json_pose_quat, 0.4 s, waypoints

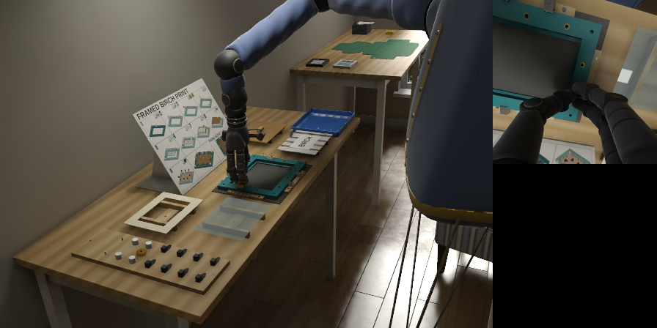R 654 -326 56, -1 0 -100, 4 100 0, 0, tips 0 -8 176, 15 5 178, -15 5 178. Base. Camera 228 1042 773, 26 -87 -43, -96 -26 -6
{"arm": {"position": [0.654, -0.326, 0.056], "rotation": [0.005, -0.020, -1.000, -0.001], "gripper": 0.000, "thumb": [0.000, -0.008, 0.176], "index": [0.015, 0.005, 0.178], "middle": [-0.015, 0.005, 0.178]}, "base": [0.000, 0.000, 0.000]}

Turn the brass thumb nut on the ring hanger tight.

{"arm": {"position": [0.658, -0.325, 0.055], "rotation": [0.005, 0.348, -0.937, -0.004], "thumb": [0.000, -0.006, 0.175]}}
